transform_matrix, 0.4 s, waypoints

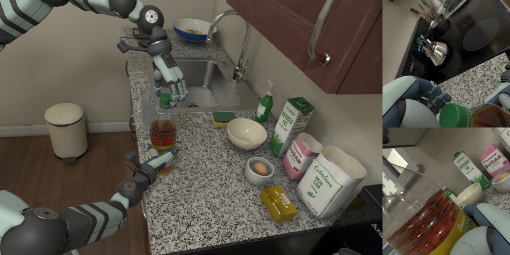R 587 -18 117, 5 100 7, 100 -5 -1, 74, tips 12 -1 105, 17 89 102, 4 83 107, -11 84 103. L 589 -24 274, -1 -1 -100, -52 85 0, 49, tips 13 -9 104, 17 -70 105, 4 -70 105, -10 -70 102. Camera 461 -630 680, 26 74 -62, 96 -23 13
right matrix: 0.010 0.999 0.048 0.587 -0.072 -0.047 0.996 -0.018 0.997 -0.013 0.072 0.117; gripper: 0.074; thumb: 0.012 -0.001 0.105; index: 0.017 0.089 0.102; middle: 0.004 0.083 0.107; ring: -0.011 0.084 0.103
left matrix: -0.851 -0.524 -0.007 0.589 -0.524 0.852 -0.005 -0.024 0.009 -0.001 -1.000 0.274; gripper: 0.049; thumb: 0.013 -0.009 0.104; index: 0.017 -0.070 0.105; middle: 0.004 -0.070 0.105; ring: -0.010 -0.070 0.102

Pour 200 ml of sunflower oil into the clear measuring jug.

right matrix: 0.020 0.998 0.054 0.587 -0.075 -0.052 0.996 -0.016 0.997 -0.024 0.073 0.115; gripper: 0.059; thumb: 0.013 0.020 0.106; index: 0.018 0.087 0.103; middle: 0.004 0.068 0.107; ring: -0.011 0.076 0.105
left matrix: -0.851 -0.525 -0.008 0.589 -0.525 0.851 -0.006 -0.023 0.009 -0.001 -1.000 0.273; gripper: 0.041; thumb: 0.013 -0.014 0.104; index: 0.017 -0.066 0.105; middle: 0.004 -0.066 0.105; ring: -0.010 -0.066 0.102
